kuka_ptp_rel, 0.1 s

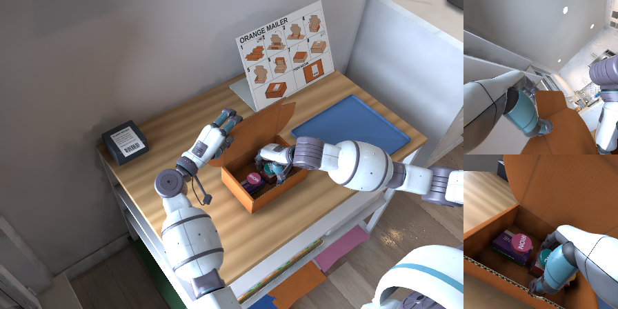R joints 43 23 -44 107 8 -83 48, 670 -36 823, 0 0 -100, 100 -1 0, 73, tips 21 11 154, 29 106 155, 6 105 155. L joints 45 26 -18 85 131 -58 -88, 747 75 1060, 30 -88 -36, -3 37 -93, 55, tips 27 -21 153, 30 -97 155, 6 -96 154. Torso joints 519. Base. Camera 102 578 1996, 48 -38 -79, -61 -80 1

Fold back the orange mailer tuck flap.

R: PTP_REL {A1 0.03, A2 0.01, A3 0.01, A4 0.09, A5 -0.01, A6 -0.07, A7 0.01}
R: GRIP(57.8)
R: SET_thumb({thumb_x 0.5, thumb_y 5.1, thumb_z -0.5})
R: SET_index({index_x 0.0, index_y -3.4, index_z -0.5})
R: SET_middle({middle_x 0.0, middle_y -2.0, middle_z -0.6})
L: PTP_REL {A1 0.81, A2 0.14, A3 -0.21, A4 -0.65, A5 -0.54, A6 -3.10, A7 -3.90}
L: GRIP(55.0)
L: SET_thumb({thumb_x -1.4, thumb_y 0.0, thumb_z -0.5})
